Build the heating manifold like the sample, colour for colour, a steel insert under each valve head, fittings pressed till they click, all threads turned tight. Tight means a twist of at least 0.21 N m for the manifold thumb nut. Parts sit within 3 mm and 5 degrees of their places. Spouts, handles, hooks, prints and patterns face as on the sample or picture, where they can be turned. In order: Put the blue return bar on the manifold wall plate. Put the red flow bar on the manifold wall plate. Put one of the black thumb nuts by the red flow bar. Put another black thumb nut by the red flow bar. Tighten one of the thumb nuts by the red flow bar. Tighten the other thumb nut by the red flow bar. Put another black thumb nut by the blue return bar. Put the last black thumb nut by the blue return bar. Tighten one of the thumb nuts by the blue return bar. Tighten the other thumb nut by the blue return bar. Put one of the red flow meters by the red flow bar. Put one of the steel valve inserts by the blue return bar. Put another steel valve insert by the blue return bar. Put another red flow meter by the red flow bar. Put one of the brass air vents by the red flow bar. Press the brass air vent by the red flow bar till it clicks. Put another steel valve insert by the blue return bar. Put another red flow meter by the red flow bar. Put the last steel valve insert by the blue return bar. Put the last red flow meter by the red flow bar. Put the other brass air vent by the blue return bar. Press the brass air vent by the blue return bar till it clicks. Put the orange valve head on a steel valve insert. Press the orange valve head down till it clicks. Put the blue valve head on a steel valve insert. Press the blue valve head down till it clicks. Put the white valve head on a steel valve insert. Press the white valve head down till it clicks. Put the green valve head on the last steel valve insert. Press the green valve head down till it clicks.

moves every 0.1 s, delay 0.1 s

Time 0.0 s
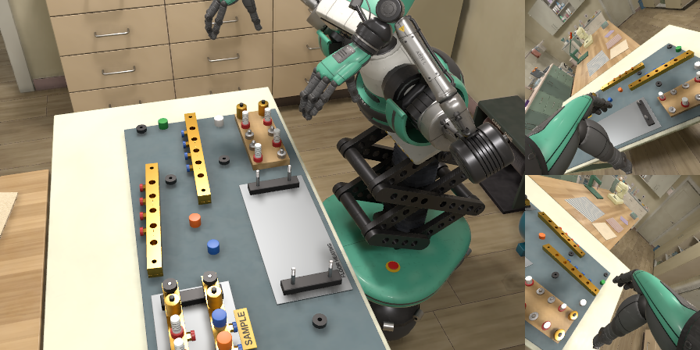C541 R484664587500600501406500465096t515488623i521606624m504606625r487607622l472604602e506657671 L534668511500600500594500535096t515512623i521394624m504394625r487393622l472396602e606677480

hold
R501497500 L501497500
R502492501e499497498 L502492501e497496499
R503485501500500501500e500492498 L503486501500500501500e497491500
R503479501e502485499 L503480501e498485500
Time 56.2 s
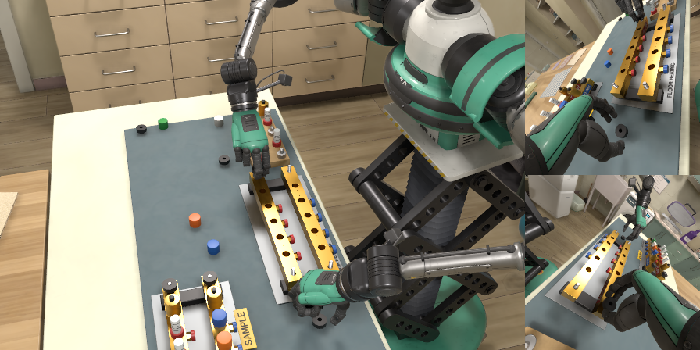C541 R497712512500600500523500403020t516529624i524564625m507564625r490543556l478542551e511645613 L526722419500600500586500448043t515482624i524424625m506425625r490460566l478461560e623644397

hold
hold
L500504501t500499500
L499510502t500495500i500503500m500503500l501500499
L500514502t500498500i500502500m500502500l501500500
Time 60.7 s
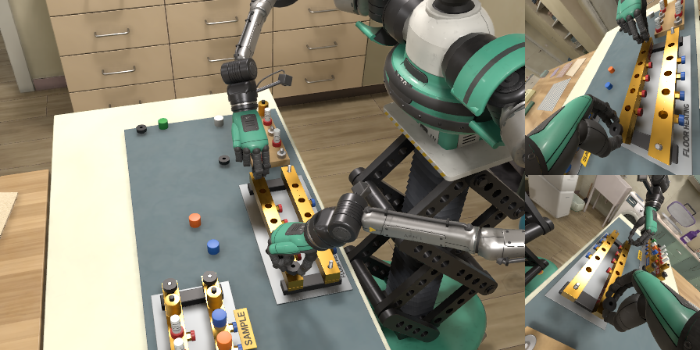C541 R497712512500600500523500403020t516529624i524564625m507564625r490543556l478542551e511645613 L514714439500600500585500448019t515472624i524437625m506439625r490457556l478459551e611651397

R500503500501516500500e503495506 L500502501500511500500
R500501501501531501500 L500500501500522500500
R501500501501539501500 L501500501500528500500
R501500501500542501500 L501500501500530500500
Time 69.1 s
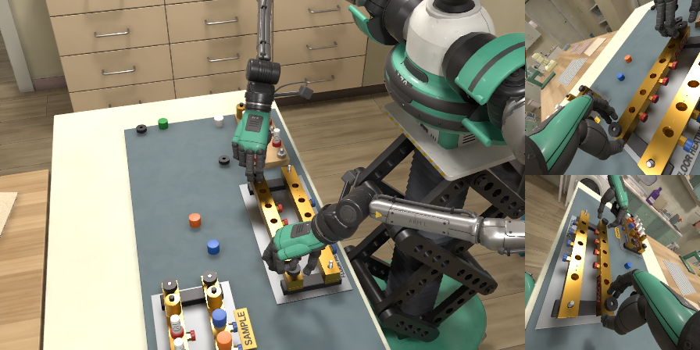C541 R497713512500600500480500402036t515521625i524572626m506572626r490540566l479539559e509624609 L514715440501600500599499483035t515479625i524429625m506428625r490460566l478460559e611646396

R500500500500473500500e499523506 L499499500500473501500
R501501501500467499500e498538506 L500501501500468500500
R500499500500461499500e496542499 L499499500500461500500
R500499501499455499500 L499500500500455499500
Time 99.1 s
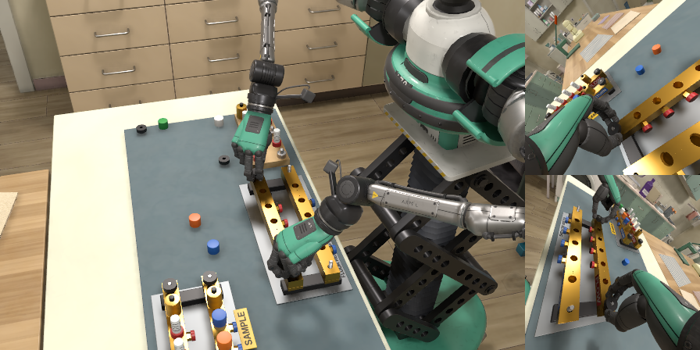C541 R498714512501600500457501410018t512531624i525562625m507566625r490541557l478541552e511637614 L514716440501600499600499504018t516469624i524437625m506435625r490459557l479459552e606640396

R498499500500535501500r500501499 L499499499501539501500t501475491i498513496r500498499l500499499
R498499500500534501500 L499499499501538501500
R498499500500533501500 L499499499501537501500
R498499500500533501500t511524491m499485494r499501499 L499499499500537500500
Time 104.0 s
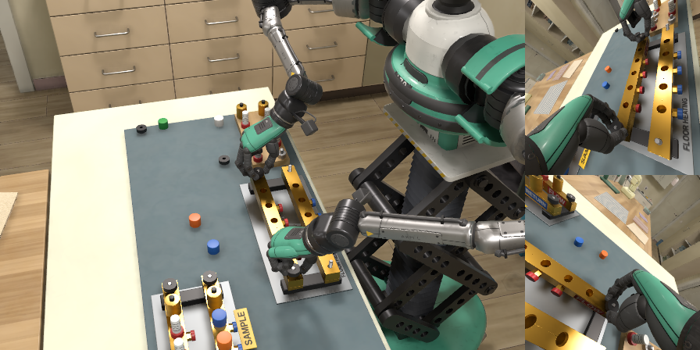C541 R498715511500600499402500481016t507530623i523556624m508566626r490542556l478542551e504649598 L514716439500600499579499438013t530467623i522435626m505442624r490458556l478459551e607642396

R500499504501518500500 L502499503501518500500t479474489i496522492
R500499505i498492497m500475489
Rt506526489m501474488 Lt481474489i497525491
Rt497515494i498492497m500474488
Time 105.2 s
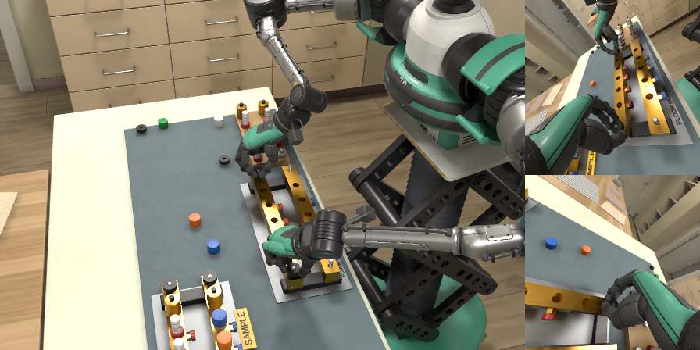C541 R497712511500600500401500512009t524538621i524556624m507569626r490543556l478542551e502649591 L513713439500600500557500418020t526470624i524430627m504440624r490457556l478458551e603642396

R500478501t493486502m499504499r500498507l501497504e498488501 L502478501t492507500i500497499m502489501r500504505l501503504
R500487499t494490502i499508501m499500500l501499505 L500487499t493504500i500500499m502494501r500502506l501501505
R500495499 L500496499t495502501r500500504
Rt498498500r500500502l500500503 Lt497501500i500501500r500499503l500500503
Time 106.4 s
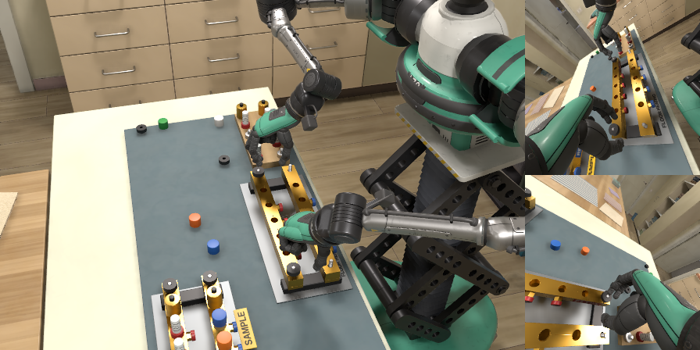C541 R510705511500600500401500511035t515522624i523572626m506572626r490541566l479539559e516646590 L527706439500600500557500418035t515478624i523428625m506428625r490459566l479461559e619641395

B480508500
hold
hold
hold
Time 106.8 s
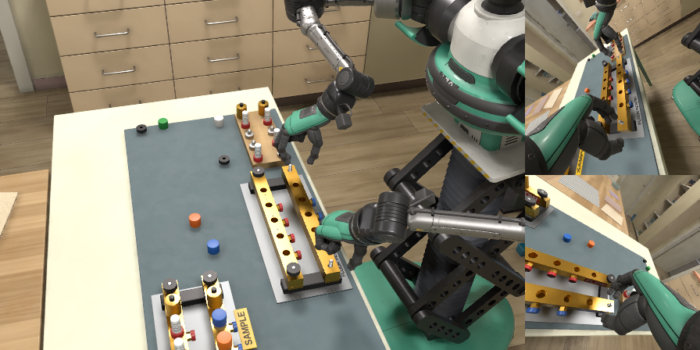C541 R519705510500600500401500511035t515522624i523572626m506572626r490541566l479539559e522646590 L535706438500600500557500418035t515478624i523428625m506428625r490459566l479461559e625641395

hold
hold
hold
hold
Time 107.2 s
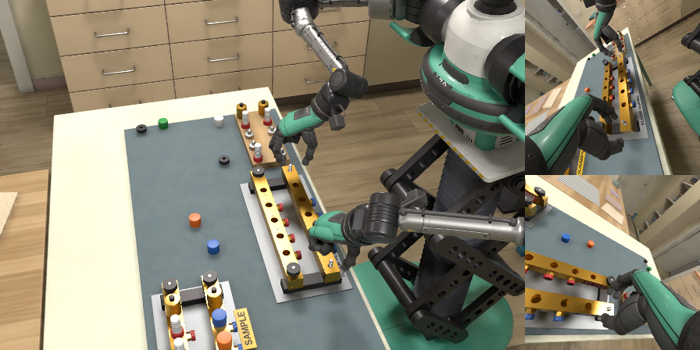C541 R518705511500600500401500511035t515522624i523572626m506572626r490541566l479539559e521646590 L534706439500600500557500418035t515478624i523428625m506428625r490459566l479461559e624641395

hold
R499500500
hold
R500499501t500497500i500503500m500503500
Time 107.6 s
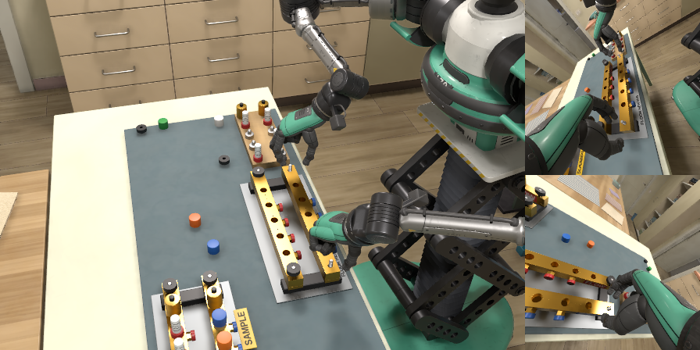C541 R518705511500600500401500511035t515522624i523572626m506572626r490541566l479539559e522646590 L534706439500600500557500418035t515478624i523428625m506428625r490459566l479461559e624641395

R494500504t500496500i500504500m500504500
R486501509t500497500
R474502516
R464504523500499500500
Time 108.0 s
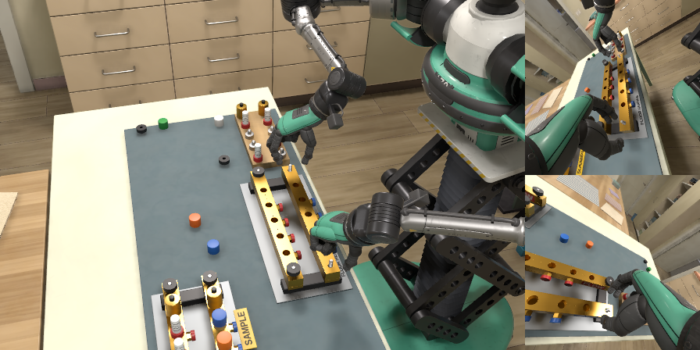C541 R514705513500600500401500511042t515518624i523575626m506576626r490541566l479539559e523645595 L534706438500600500557500418035t515478624i523428625m506428625r490459566l479461559e624641395

R456506528
R452507530500499500500e513494531
R451507531500499500500e513494527
R451506530e512496523
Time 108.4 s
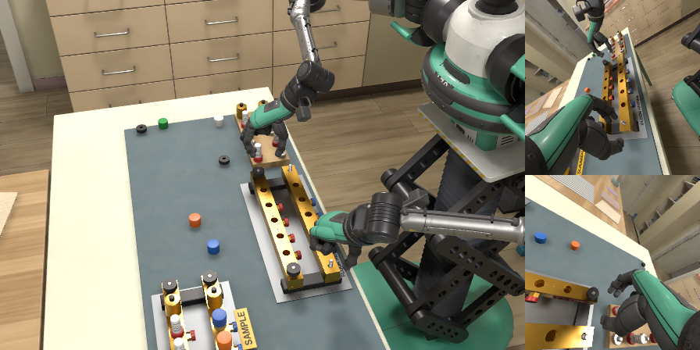C541 R496708524500600500400500510042t515518624i523576626m506576626r490541566l479539559e528643607 L534706439500600500557500418035t515478624i523428625m506428625r490459566l479461559e625641395

R452507530500499500500e510498517
R451507530
R451507531500499501500
R451507530500498501500
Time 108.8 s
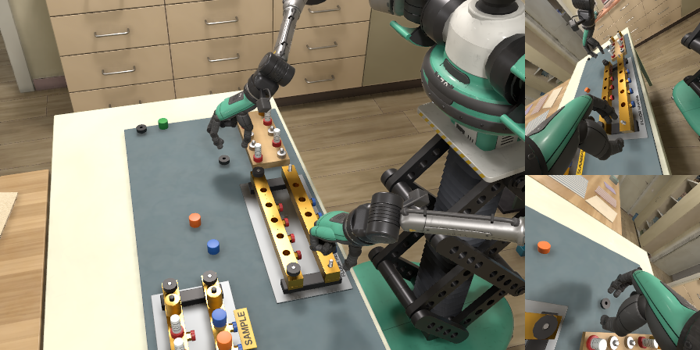C541 R476710536501600500400501509042t515518624i523576626m506576626r490541566l479539559e532643613 L534706438500600500557500418035t515478624i523428625m506428625r490459566l479461559e625641395

R452507530
R452508530500499500500
R451508530500499500500e497500495
R451507529e494500491
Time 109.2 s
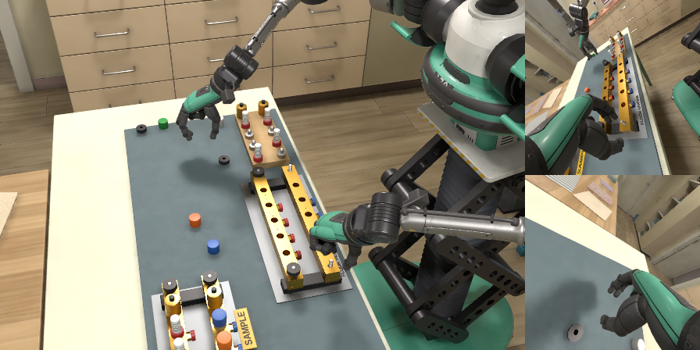C541 R459713546501600500400501507042t515518624i523576626m506576626r490541566l479539559e532644613 L534706439500600500557500418035t515478624i523428625m506428625r490459566l479461559e625641395

R451507528500499501500e492502487
R452508529500499501500
R452508529
R453507528500499500500
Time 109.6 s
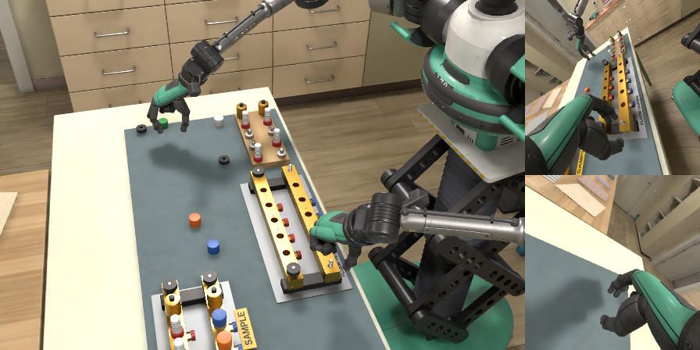C541 R437716560500600500400500505042t515518624i523576626m506576626r490541566l479539559e528646606 L534706438500600500557500418035t515478624i523428625m506428625r490459566l479461559e625641395

R458508524500499500500
R465507519
R477508513500499501500
R487507507
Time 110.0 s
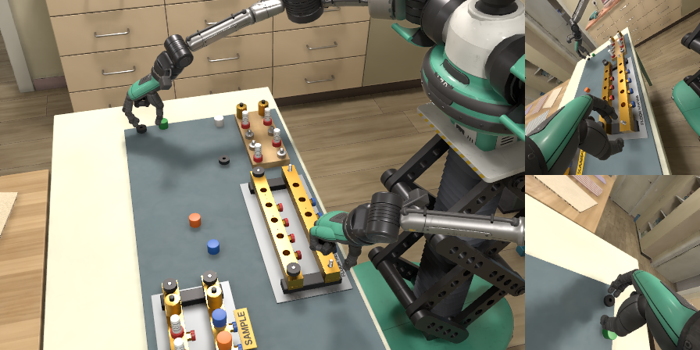C541 R420719570500600500400500504042t515518624i523576626m506576626r490541566l479539559e523651593 L534706438500600500557500418035t515478624i523428625m506428625r490459566l479461559e625641395

R495505502
hold
hold
hold
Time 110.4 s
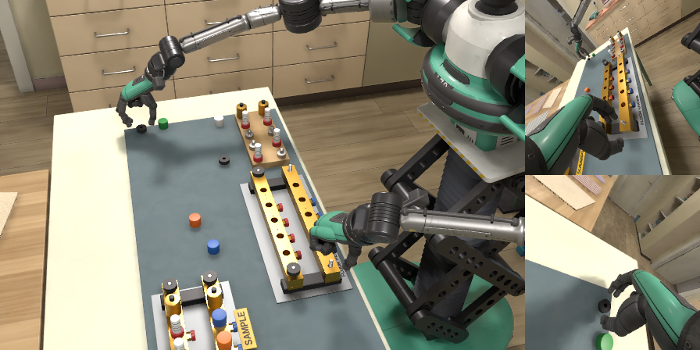C541 R418721571500600500400500503042t515518624i523576626m506576626r490541566l479539559e523652591 L534706439500600500557500418035t515478624i523428625m506428625r490459566l479461559e625641395

hold
R500505500t500503500i500496500m500496500
R500509500t500505499i500498499m500498499
R500512500t500503500i500498500m500498500
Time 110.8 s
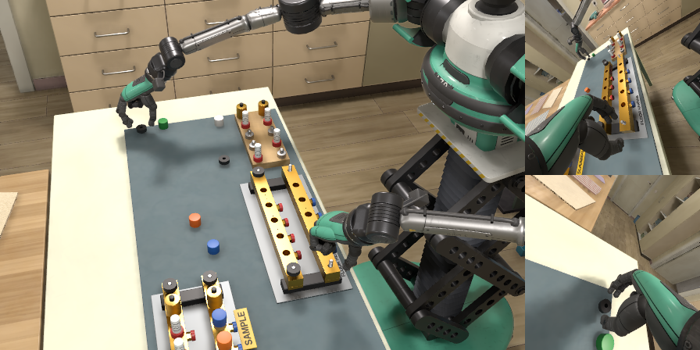C541 R418723571500600500400500503038t515521624i523573625m506573625r490541566l479539559e523653590 L534706439500600500557500418035t515478624i523428625m506428625r490459566l479461559e625641395

R499511499t500503500i500499500m500498500
R500508500t501506499i500496500m500496499r500500499l500500499
Rt500503500m500496500r500500501l500500501
R500500501t500503500i500495500m500495500
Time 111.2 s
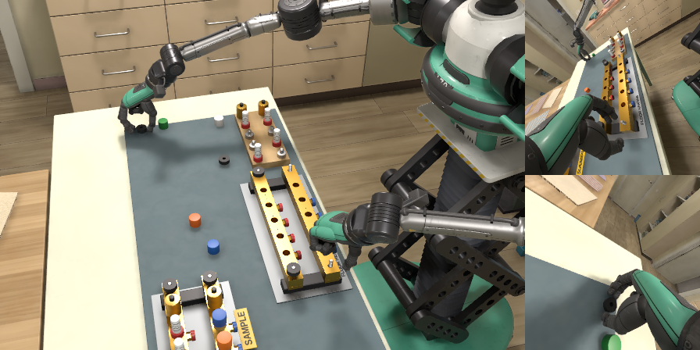C541 R418726571500600500400500503029t515526624i523570625m506570625r490540565l479539559e523655587 L534706438500600500557500418035t515478624i523428625m506428625r490459566l479461559e625641395

Rt500502501i500496500r500500501l500500501
Ri500496500m500495500
Rt500503500i500495500m500495500
Rt500505500m500495500
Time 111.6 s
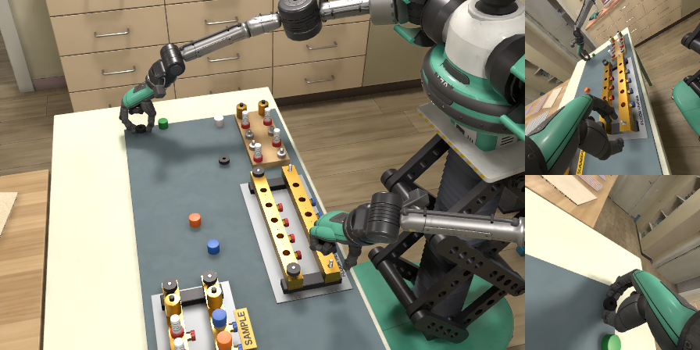C541 R418726571500600500400500503023t515527625i523565625m506565625r490541566l479539560e522655587 L534706438500600500557500418035t515478624i523428625m506428625r490459566l479461559e625641395

Rt499500500i500496500m500501500
Rt500501500i500499500m500499500
R500496500t500507498i500498499m500496498r500500499l500500499 L501498498500499500500t500503500i500497500m500497501
R501490499t501513497i499496499m500493498r500500497l500500497 L503496493500497500500
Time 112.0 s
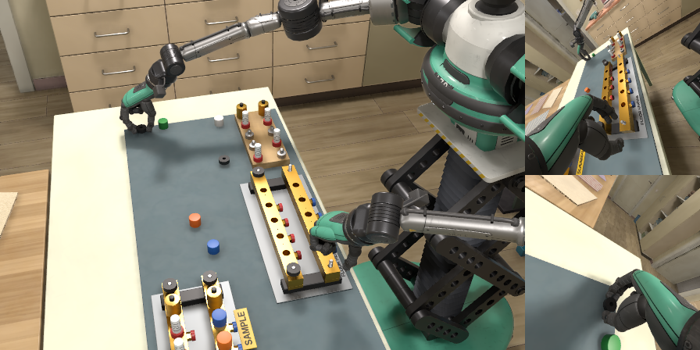C541 R418726571500600500400500503022t515527625i524563625m506564626r490541566l479539560e522655587 L535706438500600500557500418036t515479624i523427625m506428625r490459566l479461559e625641395

R506484493500499500500t501512497m500494498l501500497 L508493485500494500500
R515481483500498500500i499495499r500500497e504482526 L513491475500490500500m500499500
R525481472500496500500r500500497l501501498e507480530 L516489467500487500500
R534484463500495500500t501512497i500494498m500493497l501500498e508483528 L518488462500484500500
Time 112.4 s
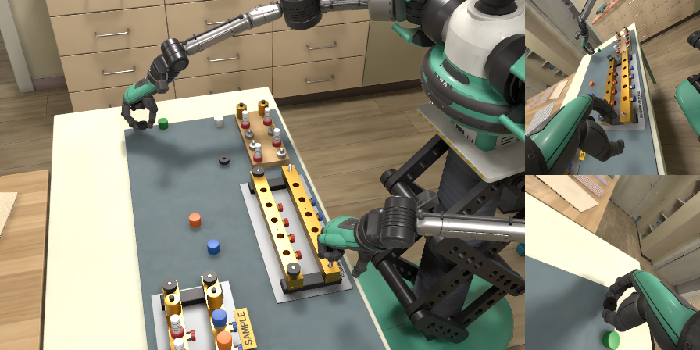C541 R423719565499600500400499501020t515529624i523563626m506564626r490540562l479540556e524649597 L539703429500600500567500426041t515481624i523425625m506425626r490459566l479461559e634640395

R539488458500494500500t501513496i499493498m500492497r500500497l500500498e508488523 L519488461500482500500
R540490456499494499500t501514496r500500497l500500498e506491516 L519489461500482500500
R540492455499494499500m499492497l500500498e504493510 L518489462500482500500
R540493455500494499500r500501497l500501498e501495504 L518489462500482499500
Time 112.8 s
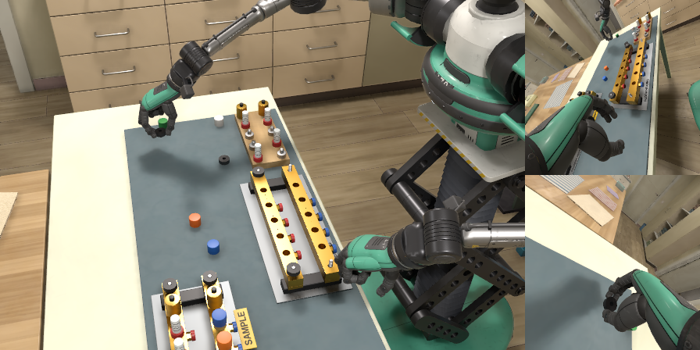C541 R439715548500600500400500493019t515529624i523563625m507564625r490540559l479540554e527645604 L546698414500600501583501445041t515481624i523425625m506425626r490459566l479461559e648638397

R540493455500493500500l500501498e499496500 L518488462499482499500
R539493455500493500500 L518488461499482500500
R540494455500493499500 L518488463500483500500
R540494455500493499500r499501499l500501499 L517490465500485500500
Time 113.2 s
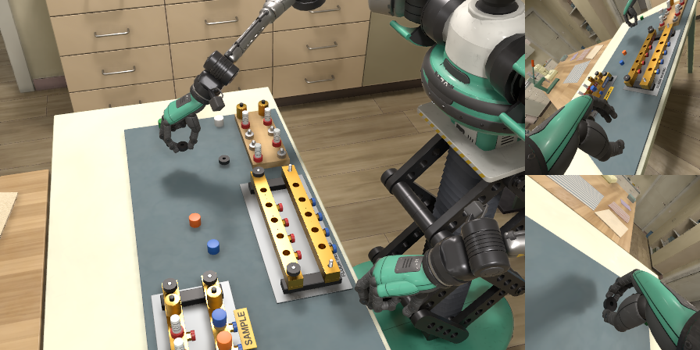C541 R455712530499600500401499483019t515529624i523563625m506564625r490541557l478541552e526643603 L553693398500600500594500467041t515481624i523425625m506425626r490459566l479461559e658638400

R540494455499493499500 L514493471500488500500
R539494455499493500500e493497485 L509496479500492500500
R539494456500493500500r500501499 L505498488500496499500
R540494455500492500500
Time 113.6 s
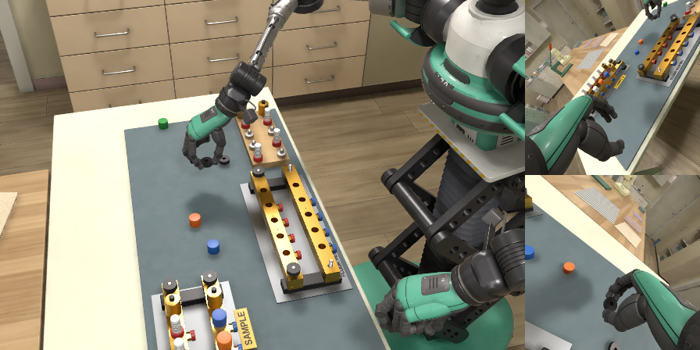C541 R471710512499600500403499474019t515529624i523563625m506564625r490542556l478542551e524643598 L558691389500600501598500479041t515481624i523425625m506425626r490459566l479461559e662638402

R540493455500492499500
R540494455500493499500e492499473
R540493455500493500500e493499470
R540494456500493500500e494499468
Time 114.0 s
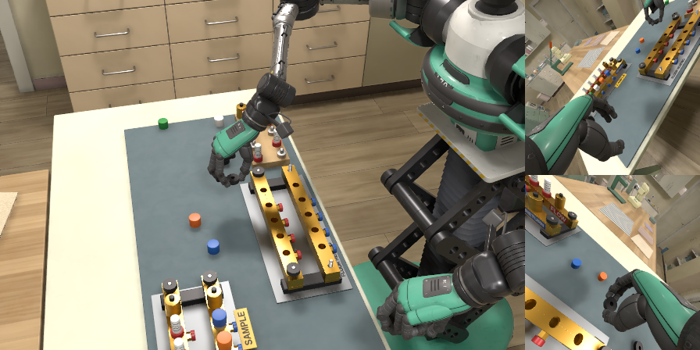C541 R485708496500600500406500465019t515529624i523563625m506564625r490543556l478542551e521643590 L558691389500600500598500479041t515481624i523425625m506425626r490459566l479461559e662638402

R540493456500493500500e495499465
R540494456500493499500e496500463
R540493455499493500500e498500461
R540494455499493500500e501501458
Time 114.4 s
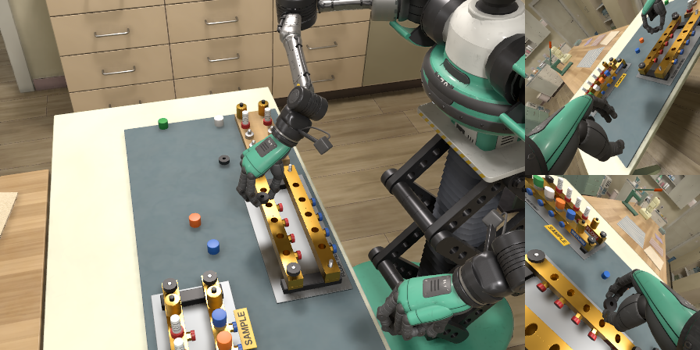C541 R504705476500600500411500455019t515529624i523563625m506564625r490543556l478542551e519643572 L558691389500600500598500479041t515481624i523425625m506425626r490459566l479461559e662638402

R540494455500493500500e503500457
R540494456500494500500e506501456
R540496456500494500500e509502455
R540497456499494500500e512502455
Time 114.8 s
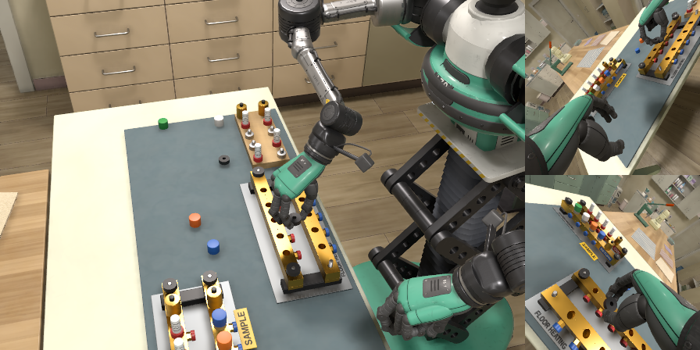C541 R520703458500600500415500447019t515529624i523563625m506564625r490543556l478542551e521643554 L558691389500600500598500479041t515481624i523425625m506425626r490459566l479461559e662637402

R537502460499495500500e514504459
R530506467499496500500e514506466
R520510478500497500500
R510514490
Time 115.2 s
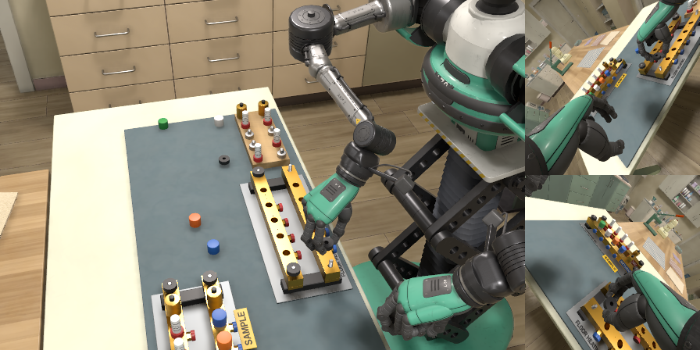C541 R532705444500600500418500442019t515529624i523563625m506564625r490543556l478542551e526645540 L558691389500600500598500479041t515481624i523425625m506425626r490459566l479461559e662637402

R503512497
hold
hold
hold
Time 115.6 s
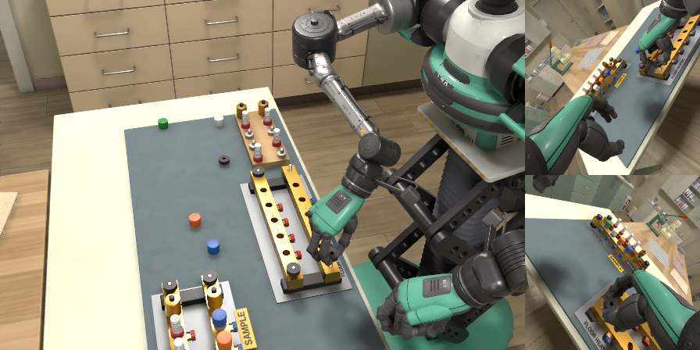C541 R533709443500600500418500442019t515529624i523563625m506564625r490543556l478542551e527647539 L558691389500600500598500479041t515481624i523425625m506425626r490459566l479461559e662637402

hold
hold
hold
R499499500
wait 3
R501501502
R502502502
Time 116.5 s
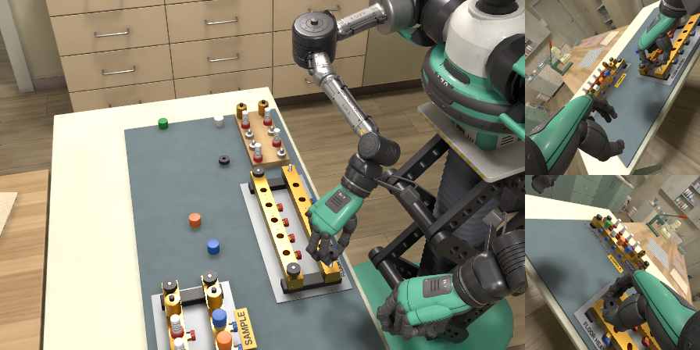C541 R533708443500600500418500442019t515529624i523563625m506564625r490543556l478542551e527647539 L558691389500600500598500479041t515481624i523425625m506425626r490459566l479461559e662637402

R502503502
R501503501
R500505501
R500506500
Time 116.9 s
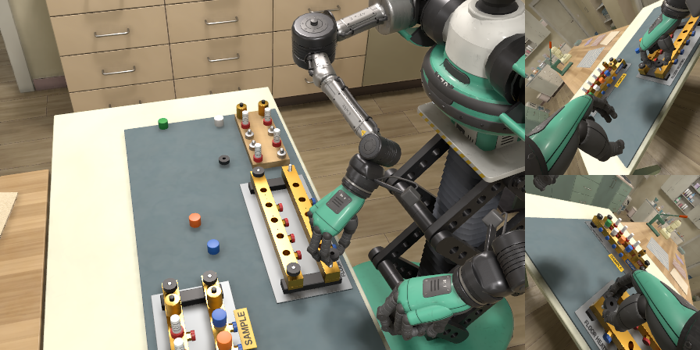C541 R533710444500600500419500442019t515529624i523563625m506564625r490543556l478542551e527648540 L558691389500600500598500479041t515481624i523425625m506425626r490459566l479461559e662637402

R500506500
R500506500
hold
hold
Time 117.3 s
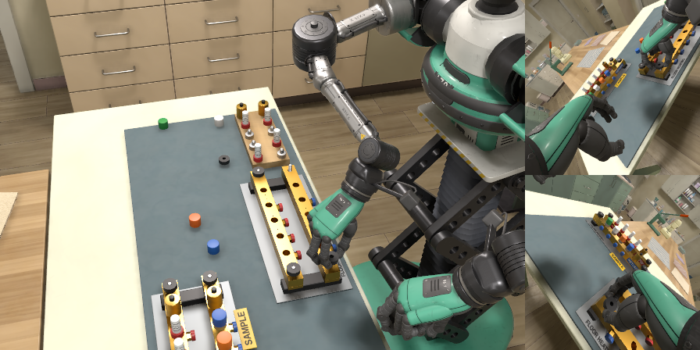C541 R533712444500600500418500442019t515529624i523563625m506564625r490543556l478542551e527649539 L558691389500600500598500479041t515481624i523425625m506425626r490459566l479461559e662637402

hold
R500501500
R500502500t501511497i500495498m500494498
Rt500504499i500498499m500498499
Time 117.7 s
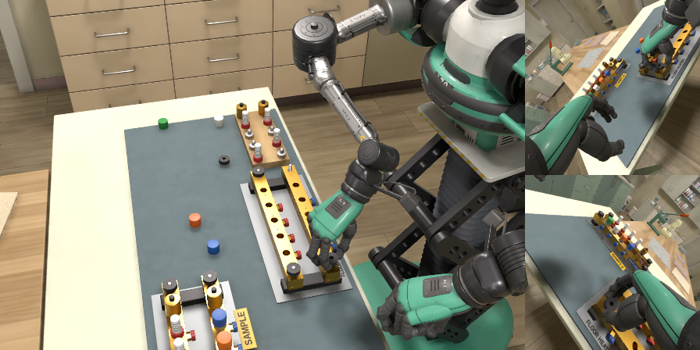C541 R533713444500600500418500442019t515529624i523563625m506564625r490543556l478542551e527649539 L558691389500600500598500479041t515481624i523425625m506425626r490459566l479461559e662637402

R500501500t500499500i500501500m500501500
Rt500499500i499502500
R501499500t500498500i500502500m500502500
R500492501t500498500i500502500m500502500
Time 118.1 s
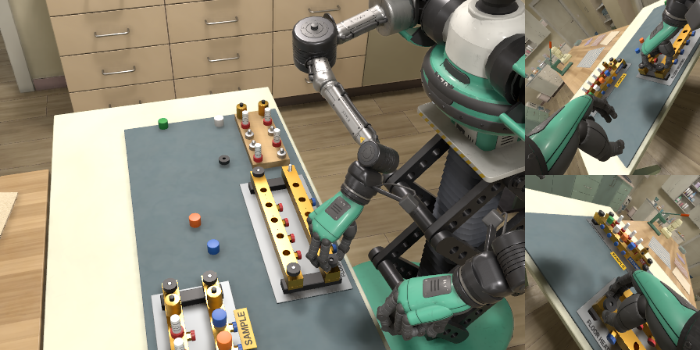C541 R533713444500600500418500442024t515527624i523565625m506566626r490543556l478542551e528650539 L558691389500600500598500479041t515481624i523425625m506425626r490459566l479461559e662637402

R499485502500499500500t500498500i500502500m500503500
R495480508500497500500t500493500i500508500m500507500r500498502l500499501e492487512
R490481517500494500500t500492500i500510500m500509500r500498506l500499503e488486522
R482485529500491500500m500507500r500500505l500499503e484487538
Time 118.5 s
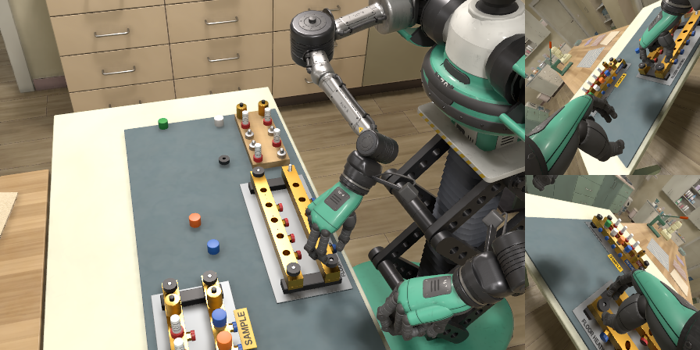C541 R532707447500600500421500439036t515521624i523572625m506573626r490541558l478541552e525646544 L558692389500600500598500479041t515481624i523425625m506425626r490459566l479461559e662638402

R475490540500489500500t500497500r500500504l501498506e483490551
R471495546500487500500r500500502l500499503e485492560
R471499548500486499500r500500502l500500503e490495561
R471502548501485499500r500500502l500500502e496496561
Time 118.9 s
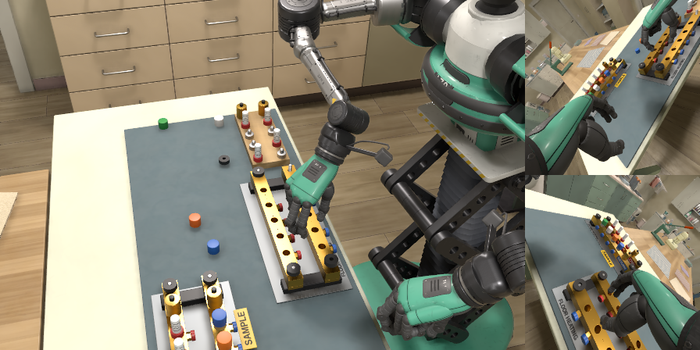C541 R521704464500600499433499426043t515518624i523576625m506576626r490541562l478540557e519642566 L558691389500600500598500479041t515481624i523425625m506425626r490459566l479461559e662638402

R471504548501485499500r500500502l501499503e501496559
R471505548501485500500r500500502l501499502e505496556
R470505548500485500500e509497554
R470505548500484499500r500499501e512496550
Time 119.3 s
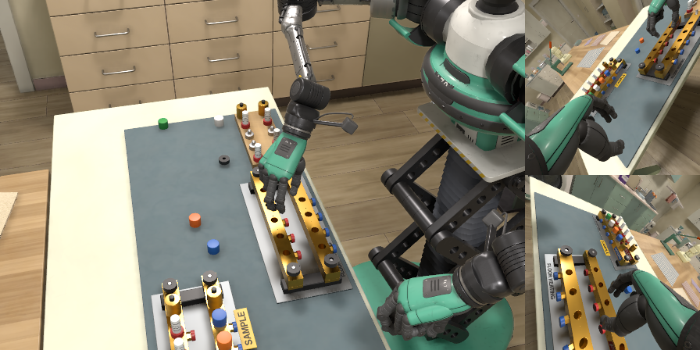C541 R509706483500600500450500414043t515518624i523576625m506576626r490541565l479539559e521641589 L558692389500600500598500479041t515481624i523425625m506425626r490459566l479461559e662637402

R470505548500483499500r500499501e514496544
R471505548501483500500e514497537
R471505548501484500500e515499534
R471505547500484499500e514503528
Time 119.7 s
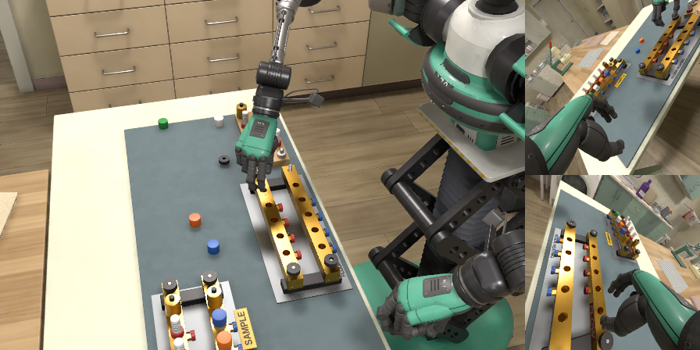C541 R497707503500600500470500405043t515518624i523576625m506576626r490540566l479539560e527640605 L558691389500600500598500479041t515481624i523425625m506425626r490459566l479461559e662637402

R471506548500484499500
R472507548500484500500
R472508547500484500500
R472510546500485500500
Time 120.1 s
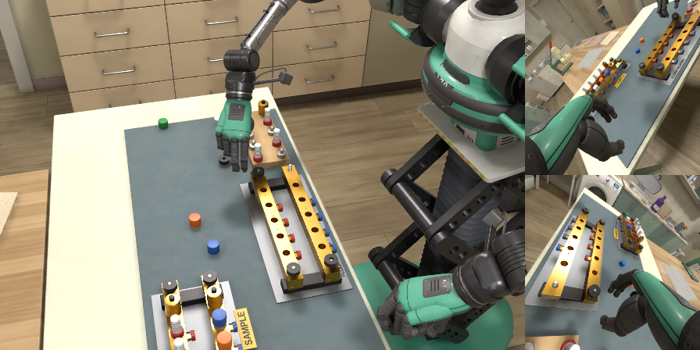C541 R485710522500600499491499400043t515518624i523576625m506576626r490540566l479539560e532643613 L558691389500600500598500479041t515481624i523425625m506425626r490459566l479461559e662638402

R474513543500486500500
R479517536500489500500
R484519527500491500500e497506495
R490518516501494500500
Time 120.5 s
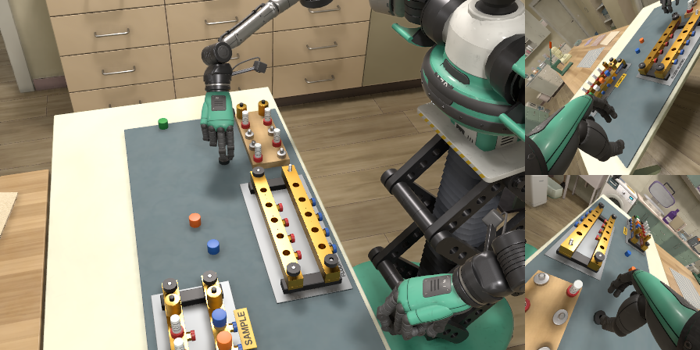C541 R477716536500600499505499400043t515518624i523576625m506576626r490540566l479539560e533647614 L558691389500600500598500479041t515481624i523425625m506425626r490459566l479461559e662638402

R495515507501496500500
R500509501
R500503500
hold
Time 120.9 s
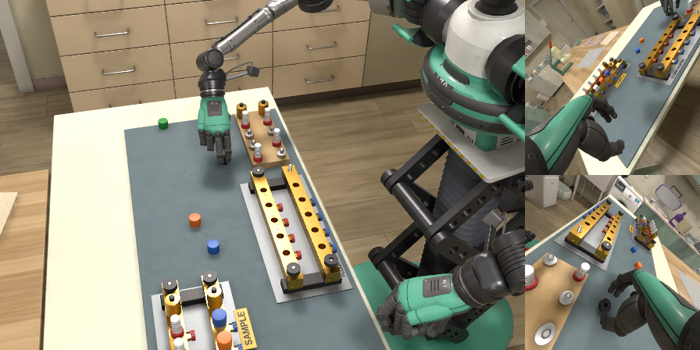C541 R475721539500600500510500400043t515518624i523576625m506576626r490540566l479539560e531648612 L558691389500600500598500479041t515481624i523425625m506425626r490459566l479461559e662638402

hold
R501504499i500499500m500499500
R501509498t500505499i500498500m500497499
R501512499t500502500m500497500
R500511500t500502500i500499500m500499500
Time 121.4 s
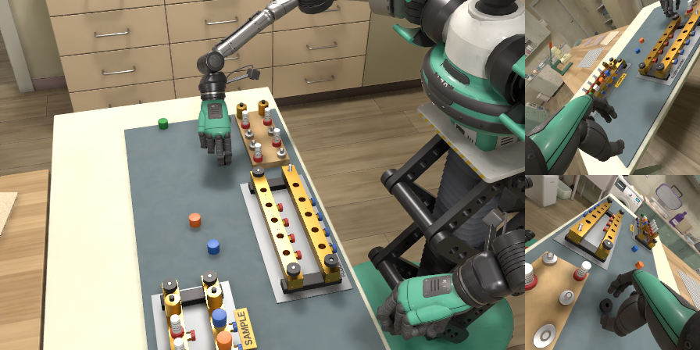C541 R475724538500600500510500401038t515521624i523574625m506574625r490540566l479539560e531650611 L558691389500600500598500479041t515481624i523425625m506425626r490459566l479461559e662638402

R500507500t500506500i500497500m500497500r500500499l500501499
Rt500504500i500496500m500495500r500500501l500501500
R500501500t500504500i500496500
R500500500t500503500i500495500m500495500r500500501l500500501
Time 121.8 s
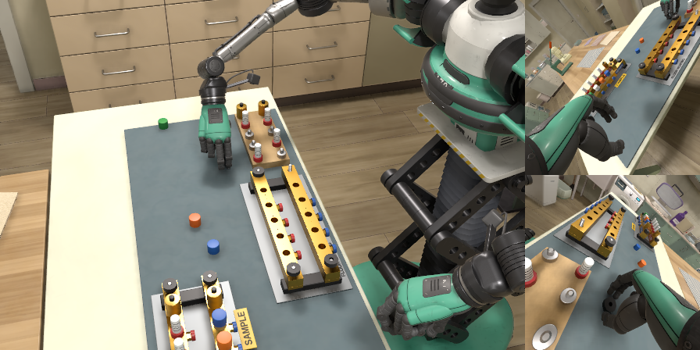C541 R475726538500600500510500400030t515525624i523571625m506569625r490540566l478540559e531650610 L558691389500600500598500479041t515481624i523425625m506425626r490459566l479461559e662638402

Rt500503500i500496500m500495500
Rt500503500i500496500m500495500
Rt500504500i500495500m500495500
Rt500499500m500499500
